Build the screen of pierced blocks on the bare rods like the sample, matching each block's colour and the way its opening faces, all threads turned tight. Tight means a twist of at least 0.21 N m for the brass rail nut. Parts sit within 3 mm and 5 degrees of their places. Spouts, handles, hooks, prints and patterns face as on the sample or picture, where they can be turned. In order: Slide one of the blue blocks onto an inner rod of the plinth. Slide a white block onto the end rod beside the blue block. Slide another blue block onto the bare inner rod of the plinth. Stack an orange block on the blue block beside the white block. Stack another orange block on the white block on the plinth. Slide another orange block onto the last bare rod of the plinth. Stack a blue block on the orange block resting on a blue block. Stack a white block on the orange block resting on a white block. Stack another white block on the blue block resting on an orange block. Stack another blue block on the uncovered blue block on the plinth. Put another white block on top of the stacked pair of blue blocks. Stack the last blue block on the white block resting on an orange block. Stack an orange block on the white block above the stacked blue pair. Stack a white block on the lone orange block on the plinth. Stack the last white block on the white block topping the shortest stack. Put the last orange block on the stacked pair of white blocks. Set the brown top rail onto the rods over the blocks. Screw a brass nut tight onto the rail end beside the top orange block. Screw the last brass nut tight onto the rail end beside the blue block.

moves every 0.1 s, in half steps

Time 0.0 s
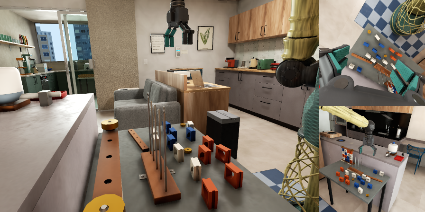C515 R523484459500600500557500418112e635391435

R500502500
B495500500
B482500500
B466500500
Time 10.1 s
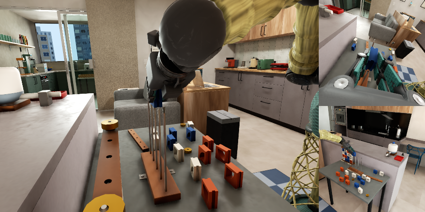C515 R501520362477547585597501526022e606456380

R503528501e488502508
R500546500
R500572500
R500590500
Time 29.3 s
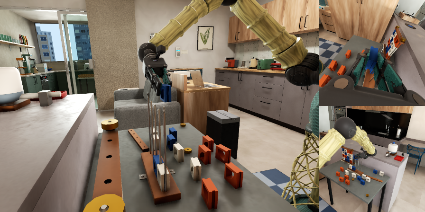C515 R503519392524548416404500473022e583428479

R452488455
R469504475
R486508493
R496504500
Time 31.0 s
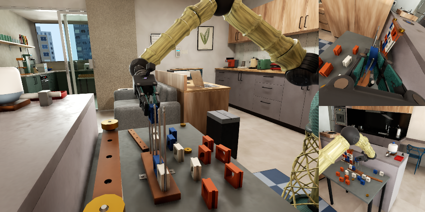C515 R495538386523546414403500474022e571441473

R501606502e465550494
R501604502e467552493
R501604502e467554493
R500594500e471550492
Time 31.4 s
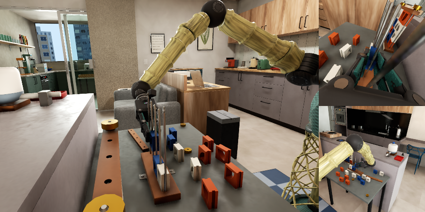C515 R495560386523546414403500474022e563454472

R500580500e477542494
R502554499e487526494
R502532499500500500516
R502514499
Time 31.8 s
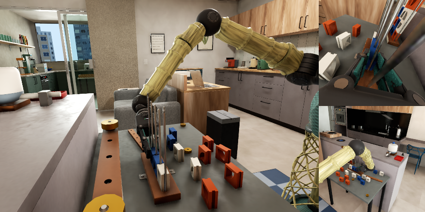C515 R495573386523546414403500475024e559462470

hold
hold
R501498502
R499492513
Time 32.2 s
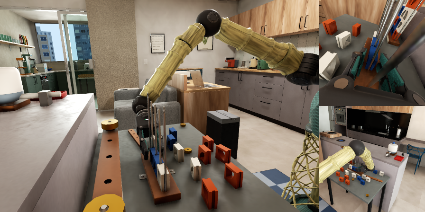C515 R495573386522546414403500475038e559462470

R492484529
R485468555
R480456575
R481452581
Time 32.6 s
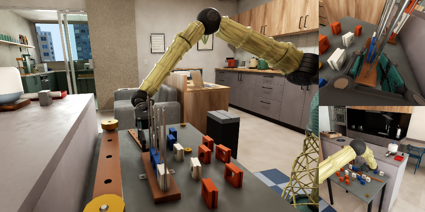C515 R492568395522546414403500475038e561459477

R486456574
R505468559503500501500e522464531
R530480547e527456528
R567490537504500502500e537446531
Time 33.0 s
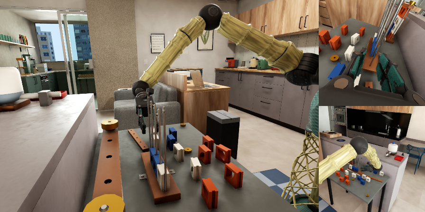C515 R493559411522547415403500475038e565452485

R596500531506500501500
R615506523506500501500
R625510519506502501500
R627514515502504499500
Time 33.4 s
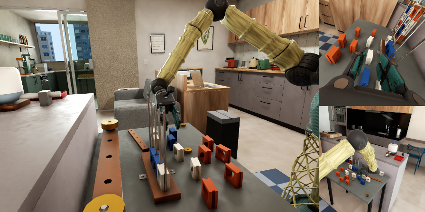C515 R516560416520550416403499477038e575440495

R626516511499504498500e543464551
R619520506496498498500e532478546
R606522505494492499500e520490537
R575524506
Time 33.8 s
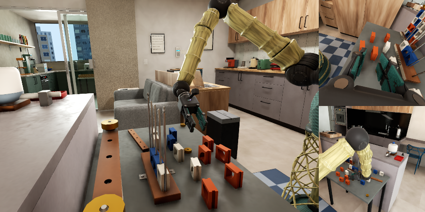C515 R538563418519548415402499478038e581436506

R544522505499496498500
R519514500
hold
hold
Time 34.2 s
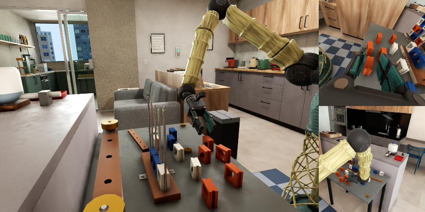C515 R546567419521547414403500476038e581437508

hold
R502502499
hold
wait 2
R501512497
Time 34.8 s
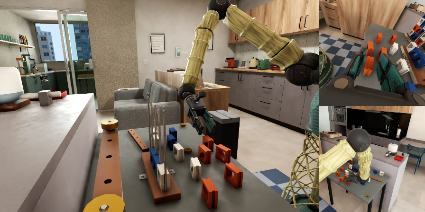C515 R546567419522547415403500475038e581437508

R501526497
R501542497500498500500
R500550500
R500544500
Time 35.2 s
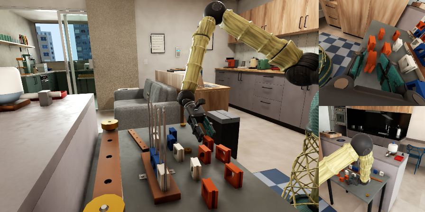C515 R546576419523547415403500474038e576444508

R502528499500500500475
R502512499
hold
hold
hold
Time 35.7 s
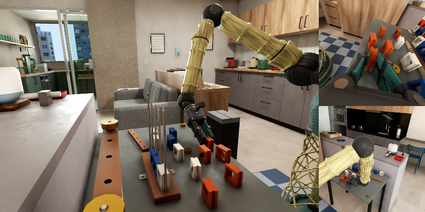C515 R546578419523547415403500474022e574447508

R500492500
R502482499
R500478496506490501500
R497480492512478504500
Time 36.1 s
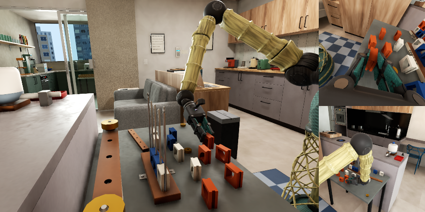C515 R546574418526549417405500470022e576443506

R492480484523464509500e515444398
R490474480529454515500
R489470479532444520500
R486468475535436525500
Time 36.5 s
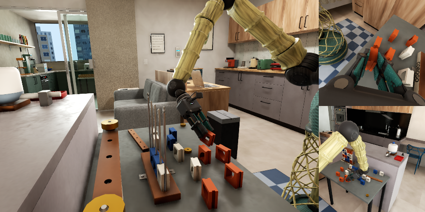C515 R544568415545569443422499438022e579432480

R483466473533432529500
R481462471528430532500
R478458466519426533500
R472454461513424532500
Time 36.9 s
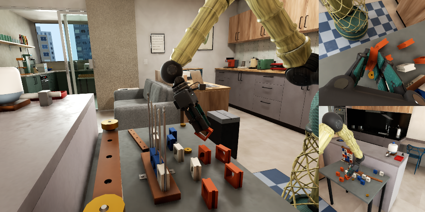C515 R539559408546587482464499407022e589424451

R468450454507422526500
R465446449503420519500
R460444442501418509500
R457442437501418502500
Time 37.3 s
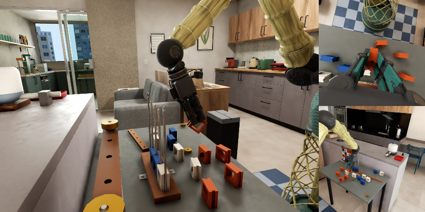C515 R531547397537592510524501403022e594422438

R456442436503418493500
R457442437507420486500
R456446440514422481500
R457448445520424480500
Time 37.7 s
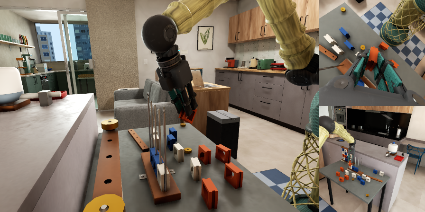C515 R521534384533587538574501433022e591430426

R457452449529424481500
R458452451536426482500
R458456451541428486500
R457460452544428491500
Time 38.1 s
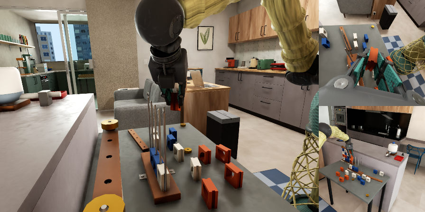C515 R512524373513569571598501481022e591443407

R454464451543430496500
R454470447540434500500
R459486455530452502500
R470502469517472504500
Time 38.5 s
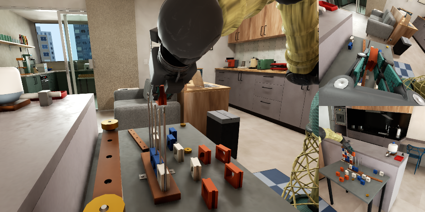C515 R503518363481549585598500522022e597451391

R482506488507488503500
hold
hold
R500502500
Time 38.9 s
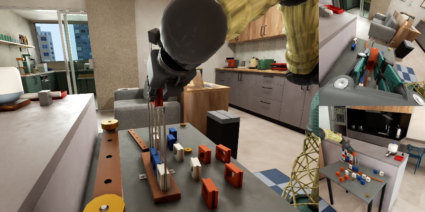C515 R502518362478547585597501525022e598453389

hold
hold
R501502502
R501502502501498502500
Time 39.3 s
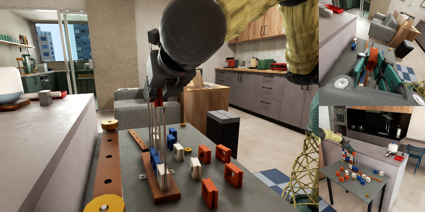C515 R501519362478547585597501525022e598453389

hold
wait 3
R501502502
hold
R499500503
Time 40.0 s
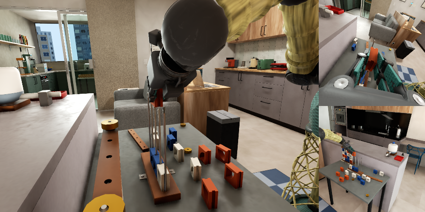C515 R501519362477547585597501526022e598453389

hold
hold
hold
R502504499
R500508500
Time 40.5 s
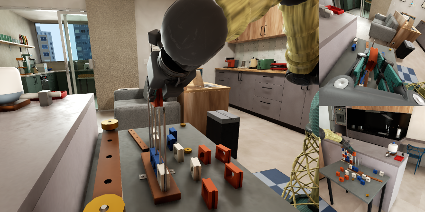C515 R501519362477547585597501526022e598453389

R500512500
R500518500
R500534500
R500554500
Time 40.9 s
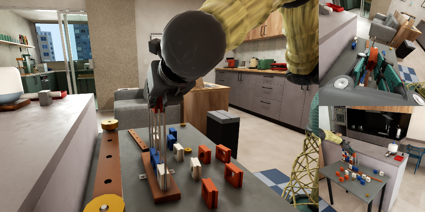C515 R501525362477547585597501526022e598455389

R500578500
R500596500
R500604500498500501500
R500602500e480544491
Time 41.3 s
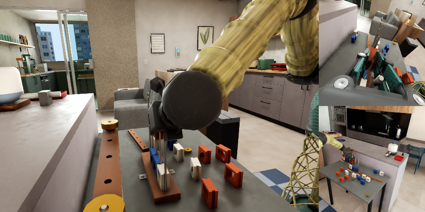C515 R501545362477547585597501525022e594463385

R500592500e481542493
R500580500e484538494
R500556500
R500532500500500500516
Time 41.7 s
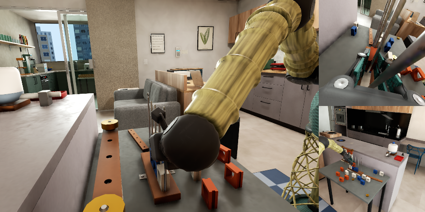C515 R501559362477547585597501526023e591473384

R502514499
hold
hold
R501498497
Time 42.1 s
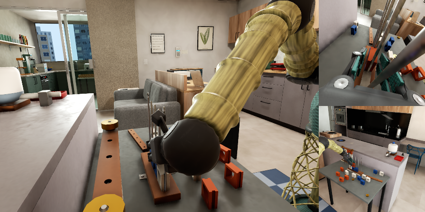C515 R501560362477547585597501525038e590474383

R504490483
R509478466
R516458437
R522442412
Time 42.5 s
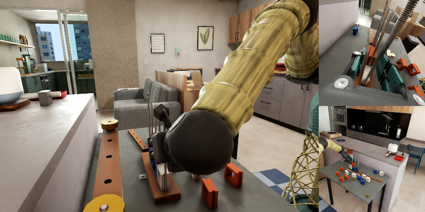C515 R503553352477547585597501525038e593475381

R524436401
R526440407
R530456435497500499500
R535478470494500499500
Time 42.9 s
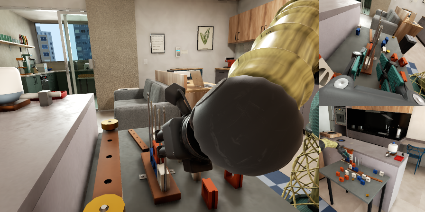C515 R508543336477548585597501525038e597481374

R545500514492500498500
R555524548488500496500e521390536
R558540579482502495500e515376557
R555550600480502494500e509382568
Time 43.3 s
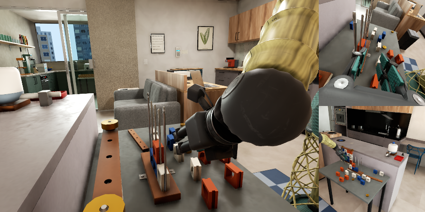C515 R521548347478557579597501525038e602462380

R549554612480504494500e501396575
R544550612480504494500e496408579
R552544609478502493500
R561538606478498493500
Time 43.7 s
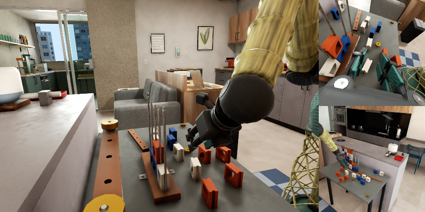C515 R531558371481569570597501525038e602442395

R561538598484498494500
R550540589488498496500
R530536564
R513524539e493486526
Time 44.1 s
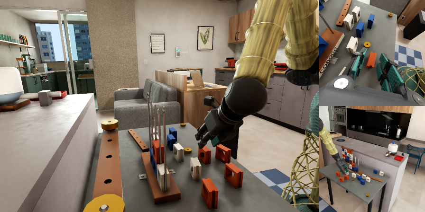C515 R540565387481574564596502527038e604431406

R504512517e492494517
Re498496508
R500502500
hold
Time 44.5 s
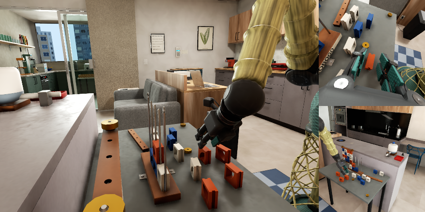C515 R541566389482574565597501526038e603431407

R500504500
R500512500
R502524499499500498500
R502542499
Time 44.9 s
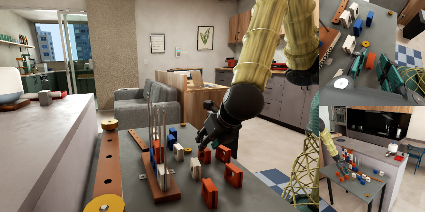C515 R541569389482574564597501526038e602433407

R500552500
R500544500
R502528499500500500475
R500512500
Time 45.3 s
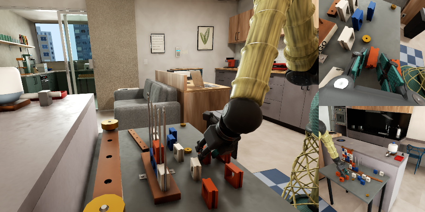C515 R541577389482574565597500526032e599438403

hold
hold
R500498500
R500482500
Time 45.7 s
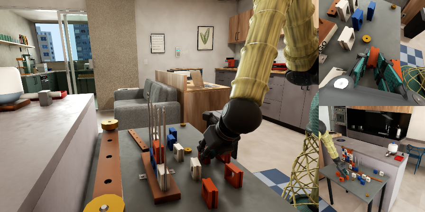C515 R540577389482574564597500526022e599438403

R500462500
R497442495500498500500
R489428486500496500500
R474410471497494499500e519456540
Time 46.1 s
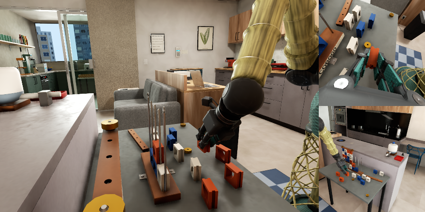C515 R539563387481575563596500528022e603431407

R461394458497494499500e514460541
R447392448503498501500
R439400439509504503500
R434408431515508505500
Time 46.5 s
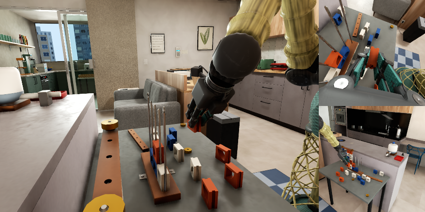C515 R527540375481573566596500528022e605428410

R433410429515510505500
R434408431512506504500
R435408433
R438420433504500502500e477548468
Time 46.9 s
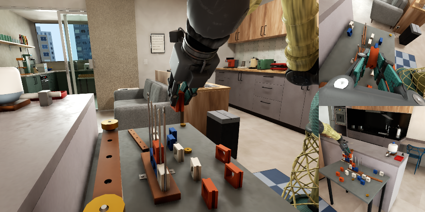C515 R513519361483568571597500524022e602437401

R440438437504498502500e473560465
R450470452
R470498469
R486506485
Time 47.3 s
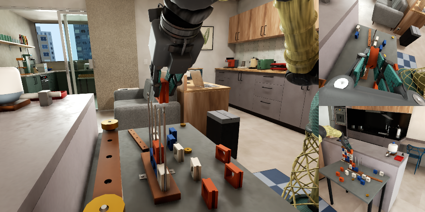C515 R504513352482567572597500524022e597448395

R497504495
hold
hold
R502514499
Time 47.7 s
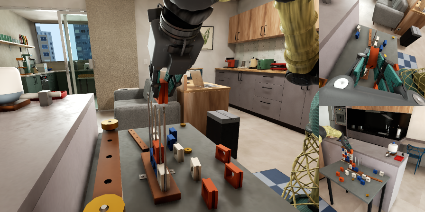C515 R504514351481567572597501525022e597449394

R502524499
R502530499502500499500
R502528499
R502520499494500499500
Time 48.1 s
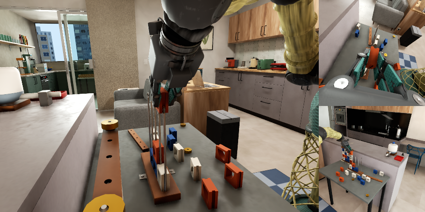C515 R504520351482567572597500525022e596451393

R502510499489500498500
R501508502486500497500
R499514503486500497500
R500526500491500497500
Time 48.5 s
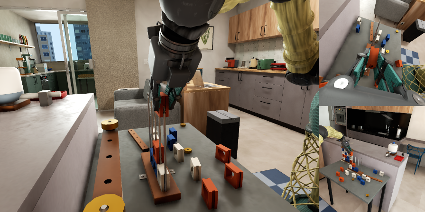C515 R504522351483574565597500525022e595449397

R500542500
R502570499
R501592497
R501604497e481536489
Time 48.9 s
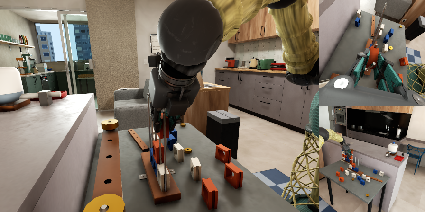C515 R504538351484574565597500525022e592453395

R502608499e479540490
R500598500e483538489
R500584500e488534489
R501558502e493520493
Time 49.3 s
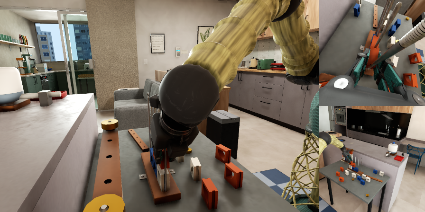C515 R504556351484574565597500525022e588463393

R501534502501500502516e496510498
R500514500e499502503
Re503496501
hold
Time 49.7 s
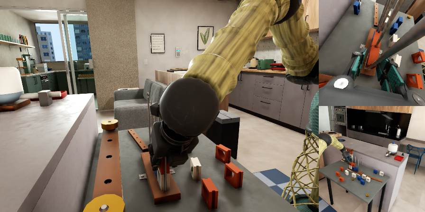C515 R504560351483574565597500525038e587465392

R503498498
R506494487
R508484471
R512472449
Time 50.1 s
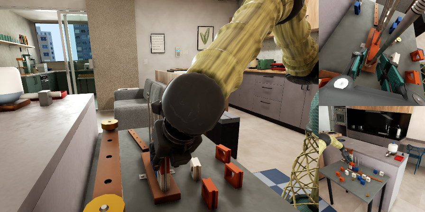C515 R505557347483574565597500525038e588465390

R519466438
R528480448498502501500
R540500469497504499500
R559520492499510498500
